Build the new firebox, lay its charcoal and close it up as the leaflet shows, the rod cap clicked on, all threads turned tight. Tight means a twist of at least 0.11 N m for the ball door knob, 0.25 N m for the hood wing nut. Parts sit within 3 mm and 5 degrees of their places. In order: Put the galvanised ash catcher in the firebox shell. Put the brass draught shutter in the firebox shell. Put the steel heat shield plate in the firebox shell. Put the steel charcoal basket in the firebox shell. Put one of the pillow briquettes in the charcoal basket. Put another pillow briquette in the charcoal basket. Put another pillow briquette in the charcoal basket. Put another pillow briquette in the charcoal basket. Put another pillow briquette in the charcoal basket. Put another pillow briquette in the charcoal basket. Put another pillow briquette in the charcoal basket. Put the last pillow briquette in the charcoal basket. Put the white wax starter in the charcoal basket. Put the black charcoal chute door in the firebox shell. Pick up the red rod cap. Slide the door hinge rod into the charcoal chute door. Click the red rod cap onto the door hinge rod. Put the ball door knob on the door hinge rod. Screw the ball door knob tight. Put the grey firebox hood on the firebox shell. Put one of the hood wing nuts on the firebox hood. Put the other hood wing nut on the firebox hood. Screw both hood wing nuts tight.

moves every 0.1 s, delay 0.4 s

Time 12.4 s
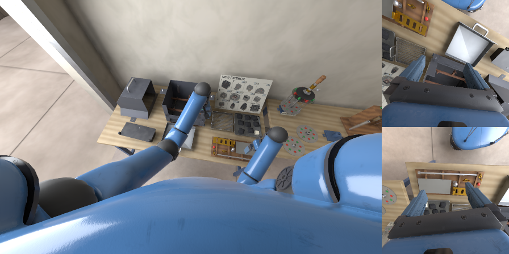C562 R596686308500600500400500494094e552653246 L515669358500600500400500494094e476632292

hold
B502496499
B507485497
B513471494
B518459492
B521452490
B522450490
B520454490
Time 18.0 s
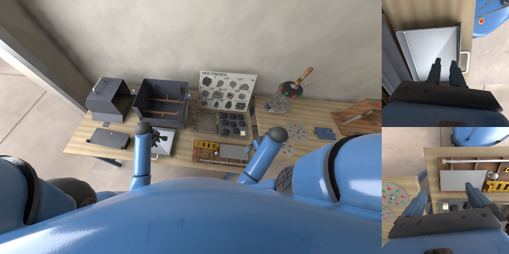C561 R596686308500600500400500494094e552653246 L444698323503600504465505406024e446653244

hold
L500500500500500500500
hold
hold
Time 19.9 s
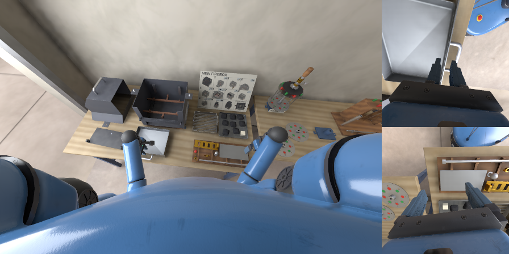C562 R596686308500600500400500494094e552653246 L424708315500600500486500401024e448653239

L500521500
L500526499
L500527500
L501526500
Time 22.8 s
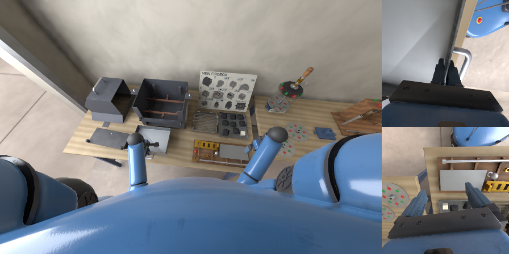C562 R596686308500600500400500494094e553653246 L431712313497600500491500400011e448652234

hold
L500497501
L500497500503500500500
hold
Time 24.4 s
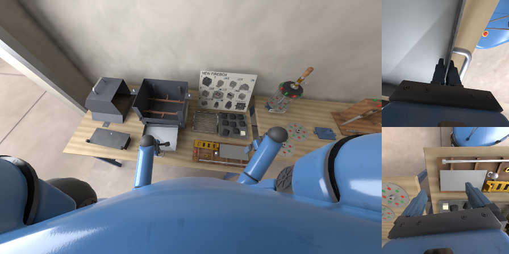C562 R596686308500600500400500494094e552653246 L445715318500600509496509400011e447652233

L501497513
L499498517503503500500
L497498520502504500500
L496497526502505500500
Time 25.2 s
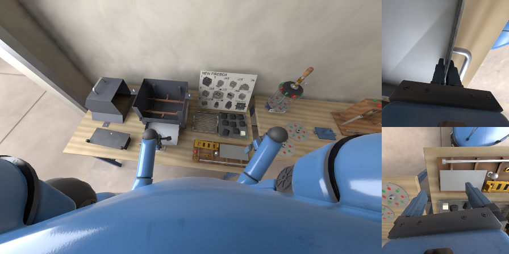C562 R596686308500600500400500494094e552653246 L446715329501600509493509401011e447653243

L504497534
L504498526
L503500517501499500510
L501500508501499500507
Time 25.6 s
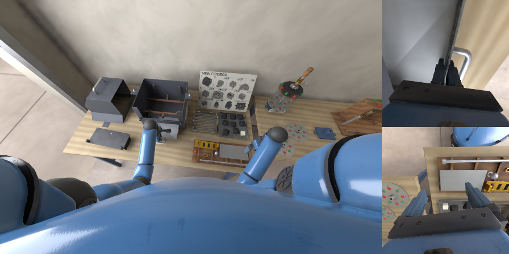C562 R596686308500600500400500494094e552653246 L446715343501600509488509401011e446651258

hold
hold
hold
hold
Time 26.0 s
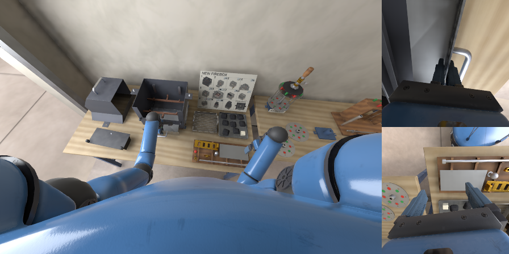C562 R596686308500600500400500494094e552653246 L447716355501600508489508401011e447648271

hold
hold
hold
hold
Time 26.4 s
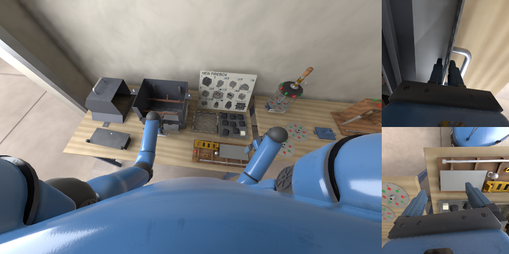C561 R596686308500600500400500494094e552653246 L447716356501600510489510401018e446648271

hold
L500487500
L500475500
L500471499
L500474499500500500482
L500482498501500499500
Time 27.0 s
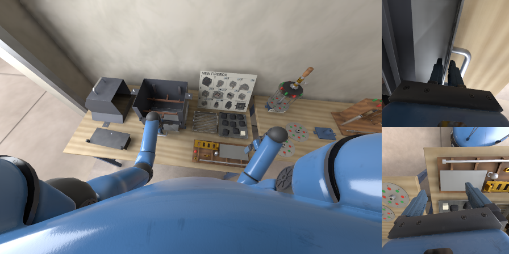C561 R596686308500600500400500494094e552653246 L447715356501600510489510401018e447648271

L500490496503500499500
L499497493506500499500
L498500489510501499500
L497501486512501499500
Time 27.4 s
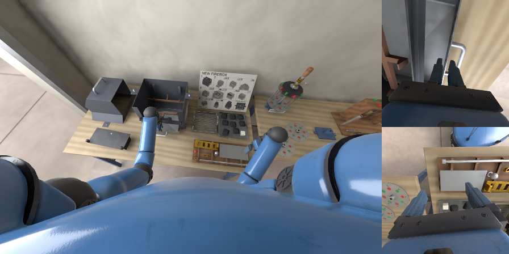C561 R596686308500600500400500494094e552653246 L447703356501599511489511401017e446649270

L498502486513500499500
L499506490511500499500
L499510495507500499500
L500512501
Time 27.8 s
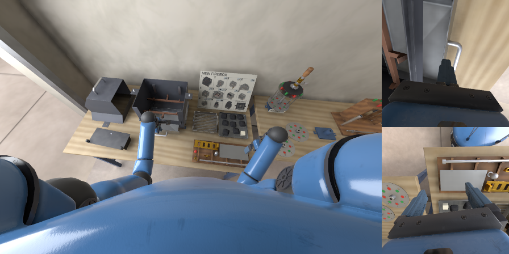C562 R596686308500600500400500494094e552653246 L446702352503598522488522403000e446651261

L501512505
L501508510
L501503513
L502500519
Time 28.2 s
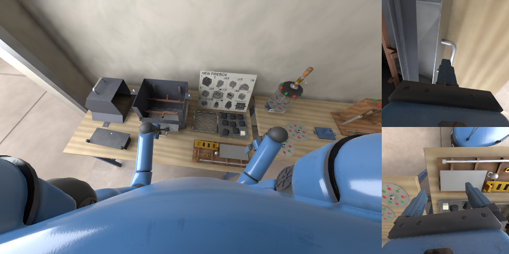C561 R596686308500600500400500494094e552653247 L446705349504594535489535407000e446653249

L503500524
L503500527501500500500
L503499527
L502499521
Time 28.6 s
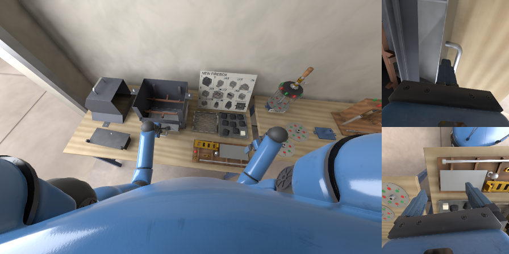C562 R596686308500600500400500494094e552653246 L446708353504594535489535407000e446652252

L502499515
L501500508
hold
hold
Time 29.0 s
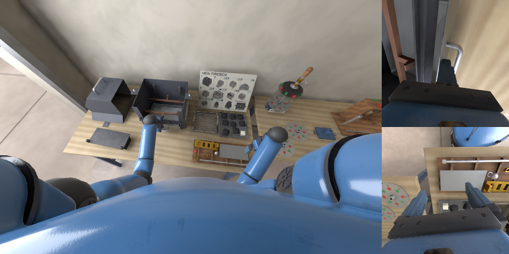C561 R596686308500600500400500494094e552653246 L448708364504594535489535407000e446651263

hold
R491506507502503497460 L499493496
R481513514505506493460 L499485491
R471518519510508491460 L499480490
R463522522514510490500 L499475492
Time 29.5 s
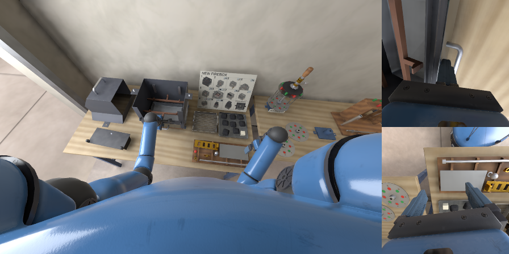C561 R596686308500600500400500494094e552653246 L448708367504594535489535407000e446650266

R457524521518510491500 L499467494
R454523518522508493460 L499462496
R453522514524505497461 L500467499
R452521509525503501500 L500476500
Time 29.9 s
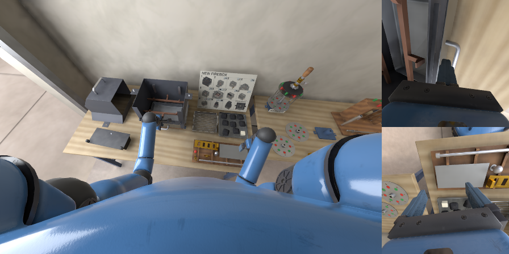C562 R588691314509599507400509502094e549652239 L448703364504593535489536407000e446650263

R453519504523499505500 L500487500
R457517500520496507500
R467515499515496507500
R478513500509496506500
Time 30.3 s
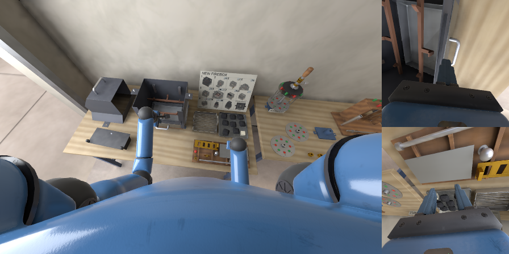C561 R569701322523591534403517519038e554649222 L447688362504593536489536407000e446650263

R489507500
R497502500501499501500
hold
hold
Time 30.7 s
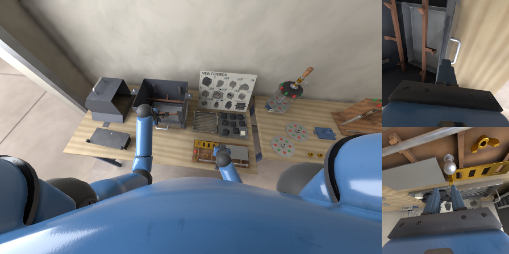C561 R551709323515579560402504520028e565645214 L447685362504593535489536407000e446650264

R500500499
hold
R501503503
R502507508
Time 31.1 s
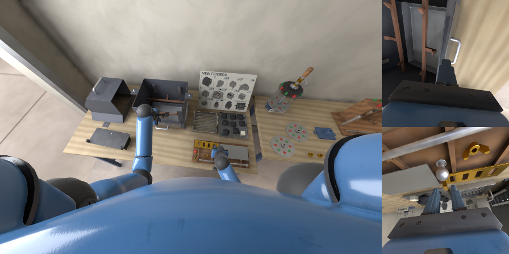C562 R548711323511577563402500518028e567645213 L447685362504593535489536407000e446650264

R502510510501500500500
R502511510
R502511509
R502509509
R501507506
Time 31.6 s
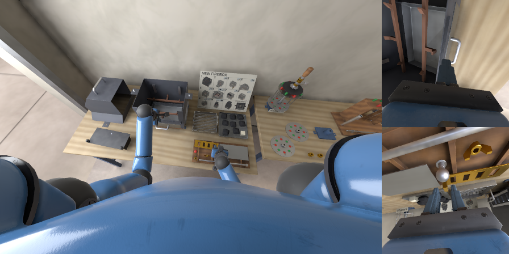C561 R548713325511577563402500518028e565645215 L447685362504593535489536407000e446650264

hold
hold
R500499499500500500472
hold
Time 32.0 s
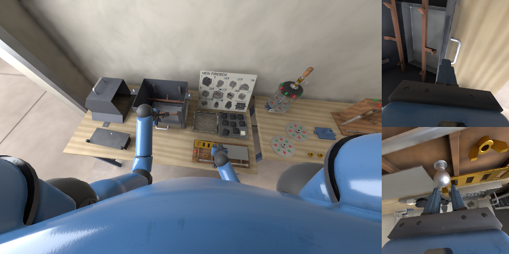C562 R549718329511576564402500518028e562647218 L447685362504593535489536407000e446650264

R500500500
hold
hold
hold
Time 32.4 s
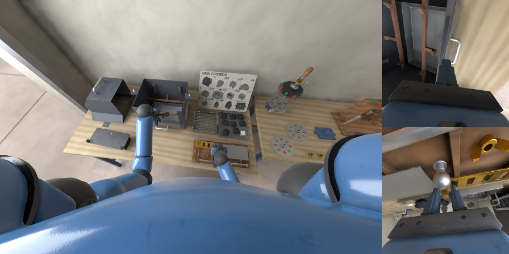C562 R549718329511576564402500518028e562647219 L447685362504593535489536407000e446650264

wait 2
R500486500
R500472500499501501500
R496470501499504505500
R491476500497507510500
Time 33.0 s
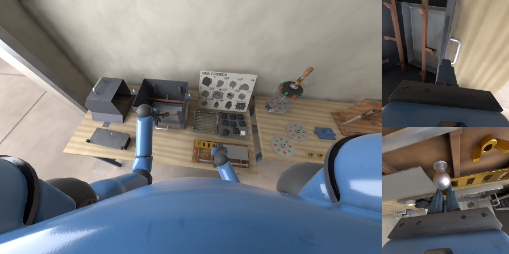C561 R549718329511576564402500517012e562647219 L447685362504593535489536407000e446650264

R485487500495510516500
R481498501494513520500
R478504501492515521500
R476506500491515522500
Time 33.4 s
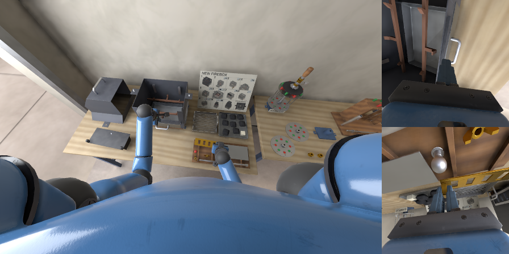C562 R549709329511578562402497520012e562647217 L447685362504593535489536407000e446650264

R474506500491514522500
R474505499490514521500
R473504498489514521500
R472503498489514521500
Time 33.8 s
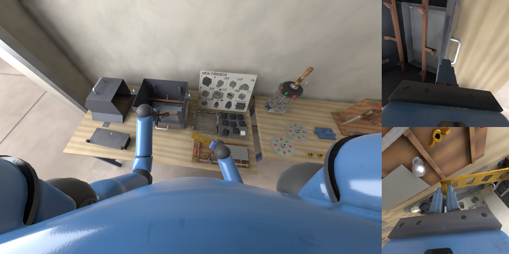C562 R541707329500585553412475540012e561648222 L447685362504593535489536407000e446650264

R472502498488513521500
R471500499487513520500
R471499498487513520500
R471497498486512520500
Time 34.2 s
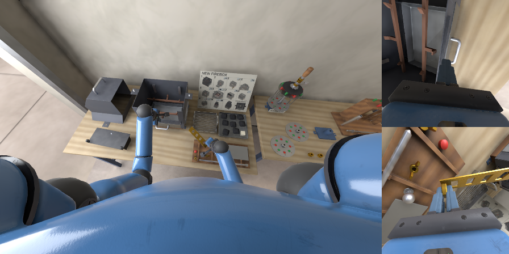C562 R529710329482589541435458563012e559650228 L447685362504593535489536407000e446650264

R471496498485512519500
R471495498485512518500
R472495498485511518500
R472494498484511519500
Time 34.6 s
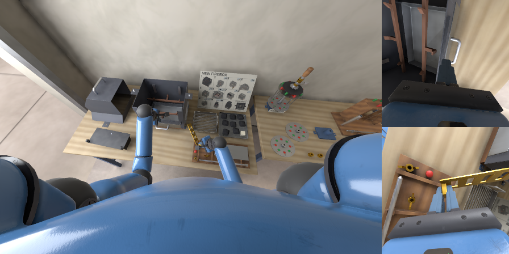C562 R516711328462588529464456582012e558651234 L447685362504593535489536407000e446650264

R473495500483511518500
R474498501484510516500
R479502503488507513500
R485506504491505509500
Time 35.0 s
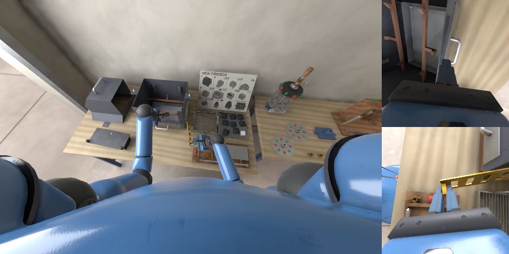C562 R503709328442580518491472596012e556652240 L447685362504593535489536407000e446650264

R492505502
hold
hold
R501499500
